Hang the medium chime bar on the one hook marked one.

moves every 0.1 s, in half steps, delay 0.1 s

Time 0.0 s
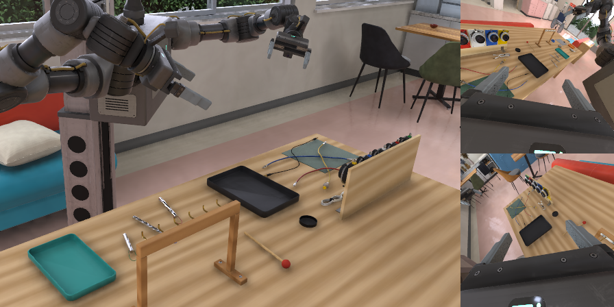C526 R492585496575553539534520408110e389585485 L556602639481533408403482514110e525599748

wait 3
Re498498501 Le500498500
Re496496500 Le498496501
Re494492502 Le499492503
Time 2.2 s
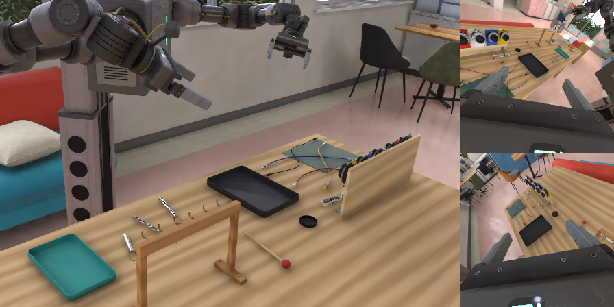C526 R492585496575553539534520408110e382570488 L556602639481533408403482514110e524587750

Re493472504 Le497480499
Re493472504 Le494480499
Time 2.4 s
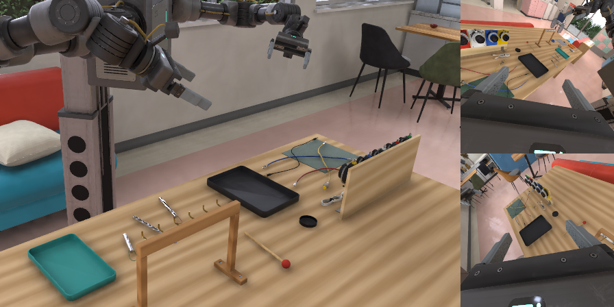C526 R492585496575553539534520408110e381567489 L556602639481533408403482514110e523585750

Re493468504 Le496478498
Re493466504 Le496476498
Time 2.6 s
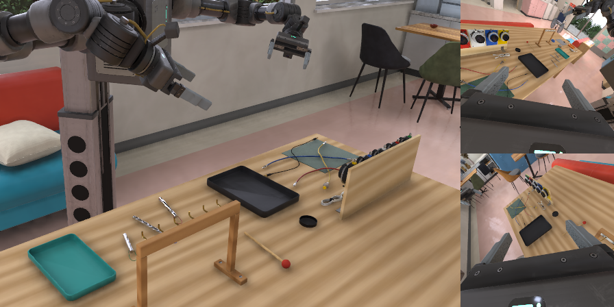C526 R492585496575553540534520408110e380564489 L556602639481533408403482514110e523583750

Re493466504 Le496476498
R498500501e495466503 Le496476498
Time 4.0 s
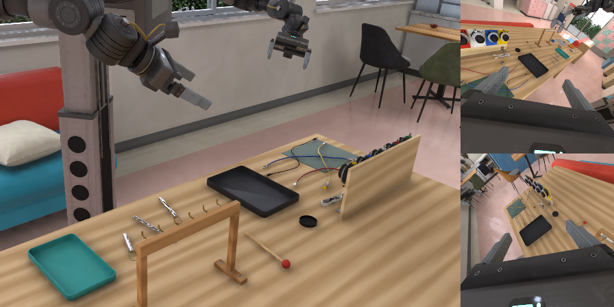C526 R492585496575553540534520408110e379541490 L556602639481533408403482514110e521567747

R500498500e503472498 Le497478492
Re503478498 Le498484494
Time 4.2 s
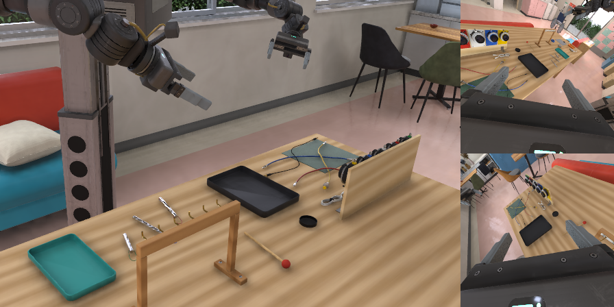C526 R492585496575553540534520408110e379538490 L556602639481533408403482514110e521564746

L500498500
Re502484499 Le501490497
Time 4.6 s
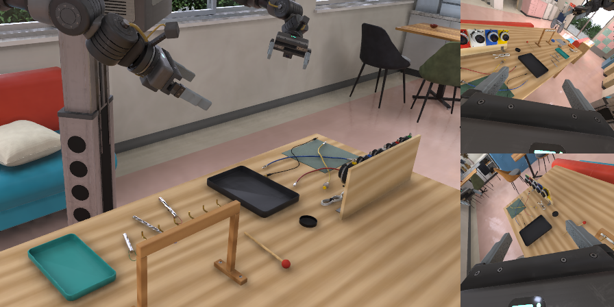C526 R492585496575553539534520408110e380535489 L556602639481533408403482514110e521562745

Re500494500 Le499496498
hold
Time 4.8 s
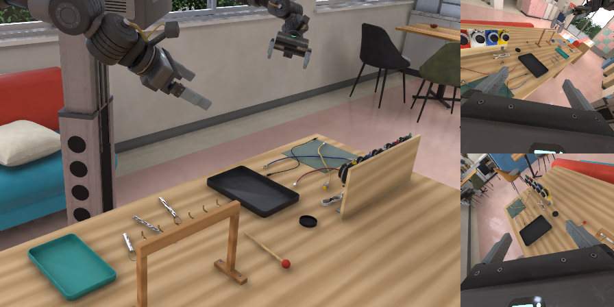C526 R492585496575553539534520408110e380533489 L556602639481533408403482514110e521560745

hold
hold
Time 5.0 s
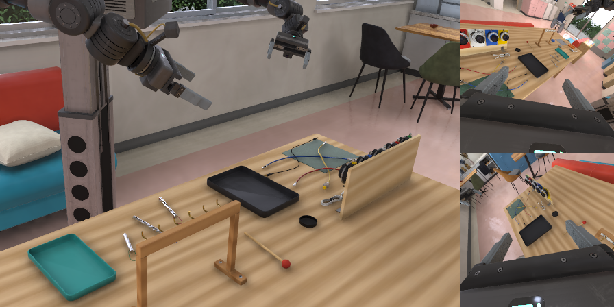C526 R492585496575553539534520408110e380533489 L556602639481533408403482514110e521560745

hold
R496506505503506505494
R493516512505512508488
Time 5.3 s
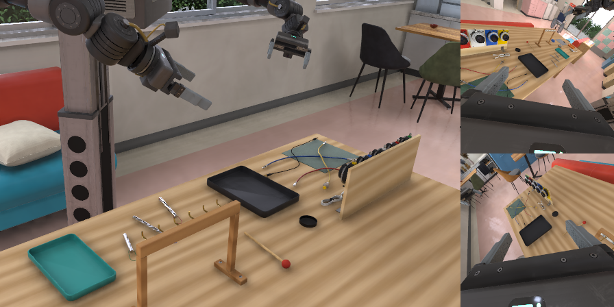C526 R492585496575553539534520408110e380533489 L556602639481533408403482514110e521560745

R490528518509520513500
R486534523513524516491
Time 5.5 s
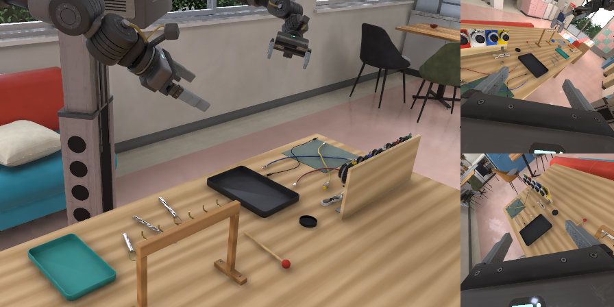C526 R491587497575555538530523407102e380533489 L556602639481533408403482514110e521560745

R483540525515528519500
R484546527514528522494
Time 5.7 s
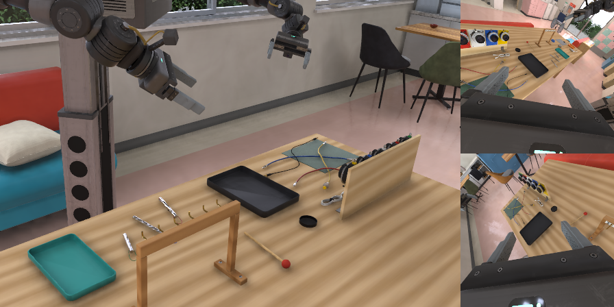C526 R490590499575557534521528406093e378534490 L556602639481533408403482514110e521560745

R482548528514530525500
R482550528514530525494e502504499
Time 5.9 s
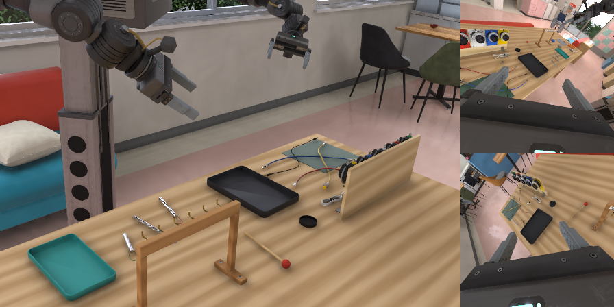C526 R489594502574561530510534406087e378534491 L556602639481533408403482514110e521560745

R481550529514530525500e505506497
R481552529512530526494e513506491
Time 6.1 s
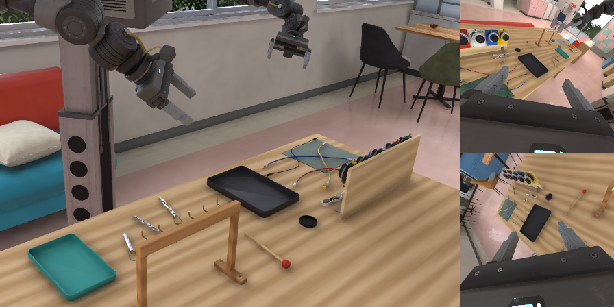C526 R487599504571566525497538408081e378534491 L556602639481534408403482514110e521560745

R481554529512530526500
R482554528512528526494
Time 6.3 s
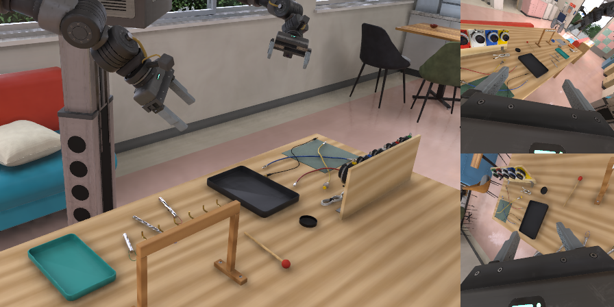C526 R485605507568571521484542410075e379535490 L556602639481533408403482514110e521560745

R481556529510528527500
R479558530509528528495
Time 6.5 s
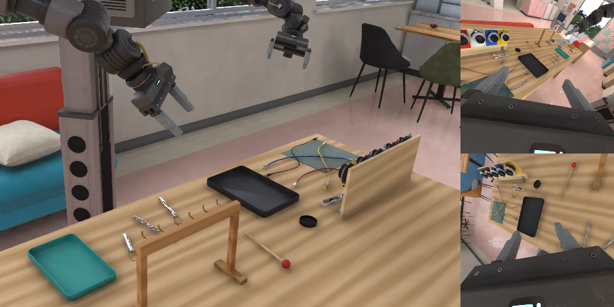C526 R483610510564575517472543414069e382535488 L556602639481533408403482514110e521560745

R479560530507530529500
R480562527506528527494
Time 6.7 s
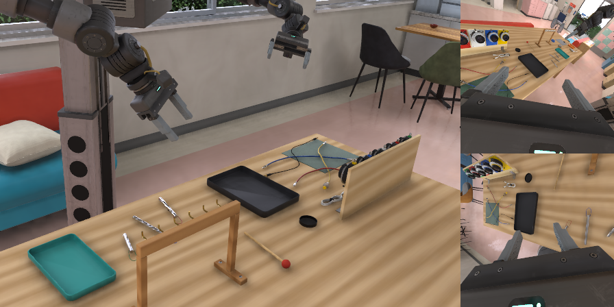C526 R481616513558580514460543419064e386535486 L556602639481533408403482514110e521560745

R480564527504528528500e604486459
R479568526502528529494e631480456
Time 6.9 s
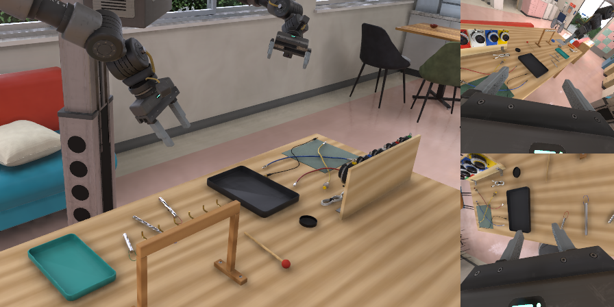C526 R479622516551585510448540425058e393534482 L556602639481533408403482514110e521560745

R480572527498528530500e654494462
R480578525495528529494
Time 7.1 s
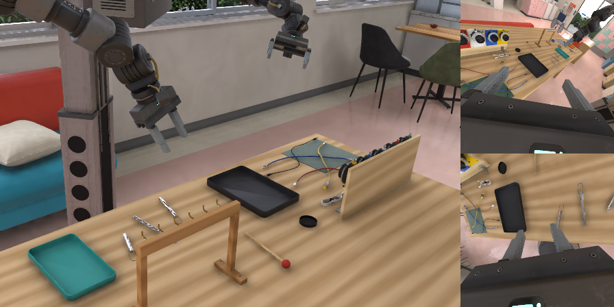C526 R477628518543590507437536431052e405532478 L556602639481534408403482514110e521560745

R481584522490526528500e667538489
R480588517483526525494e666562507
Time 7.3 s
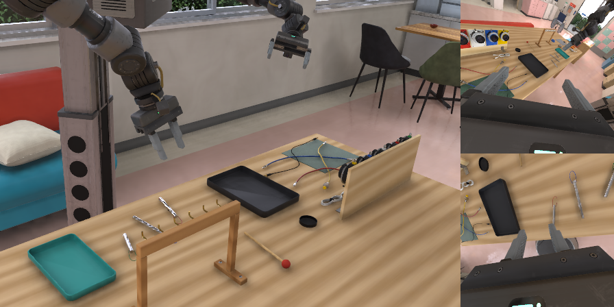C526 R476636521535594502428528437046e421533475 L556602639481534408403482514110e521560745

R486586511474522519500e657584525
R492578503468518513500e646596541
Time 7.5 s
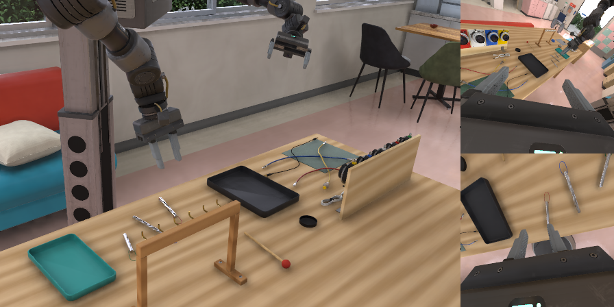C526 R473645522526596494420518442040e437539475 L556602639481534408403482514110e521560745

R498564494468512506500e619592551
R502548489471508500500e595580555
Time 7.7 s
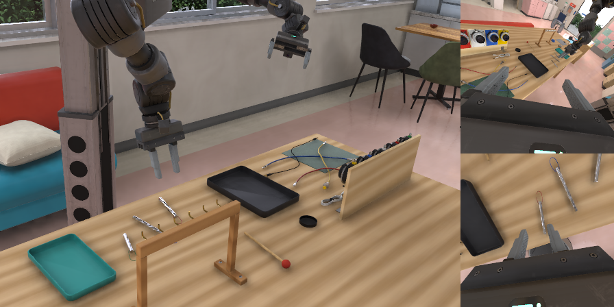C526 R472653523520596483416508446040e451548478 L556602639481534408403482514110e521560745

R503532486476504496500e570564550
R504520488481502496500e555554541
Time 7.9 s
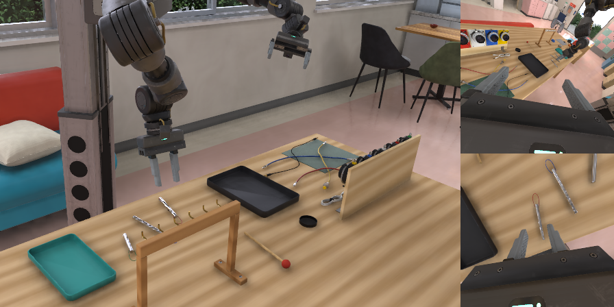C526 R473658522519594473415503448040e461556483 L556602639481534408403482514110e521560745

R503510491
hold
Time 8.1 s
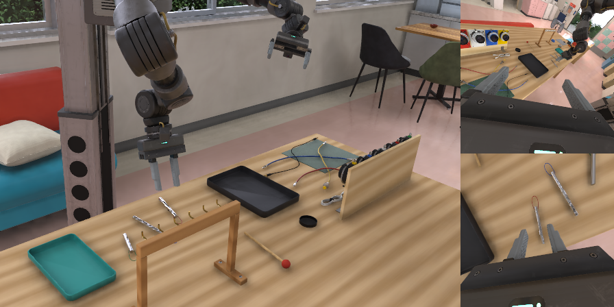C526 R473660522521592467414501449040e466561487 L556602639481533408403482514110e521560745

hold
hold
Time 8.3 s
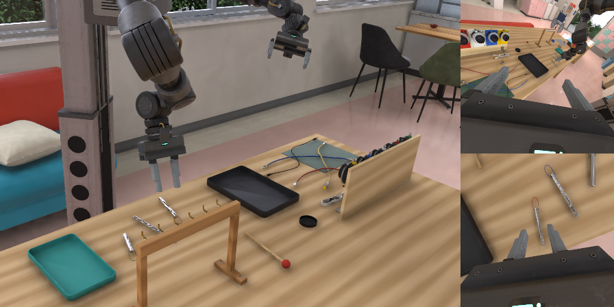C526 R473661521521592466414500449040e468563489 L556602639481533408403482514110e521560745

hold
hold
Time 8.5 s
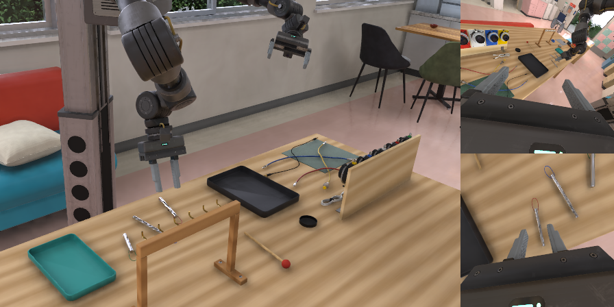C526 R473661521521592465414500449040e468563489 L556602639481533408403482514110e521560745

R501512494500500500488
R502526492
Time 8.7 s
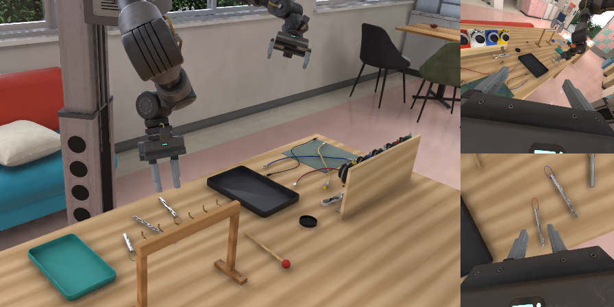C526 R473661521521592465414500449040e468563489 L556602639481533408403482514110e521560745

R503540486
R505546485
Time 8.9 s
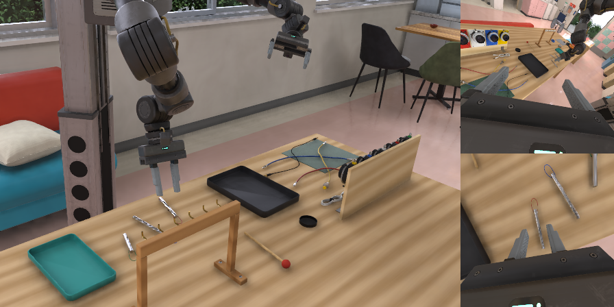C526 R474664520521591465414500449030e466563488 L556602639481533408403482514110e521560745

R504542488
R505534492e483512499
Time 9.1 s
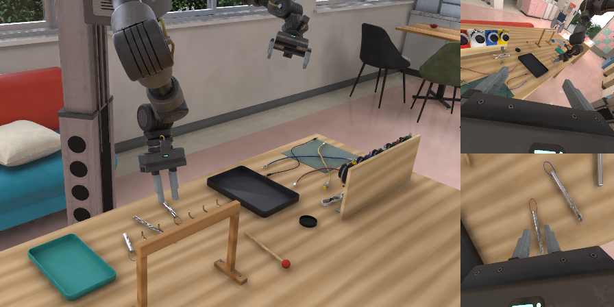C526 R474669518520591465414500449028e464563487 L556602639481534408403482514110e521560745

R505524497e486512500
R502516499
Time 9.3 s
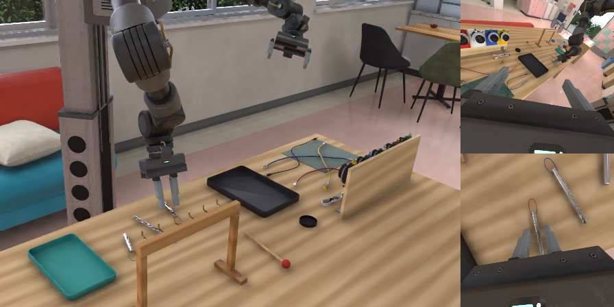C526 R475672518520591465414500449028e463564487 L556602639481533408403482514110e521560745

R502506499
hold
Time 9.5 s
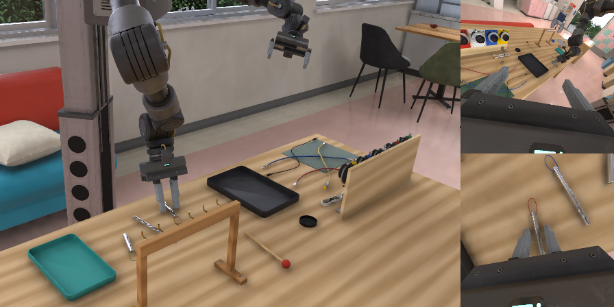C526 R475673517521591465414500449028e461565487 L556602639481533408403482514110e521560745

hold
R500500500500500500472
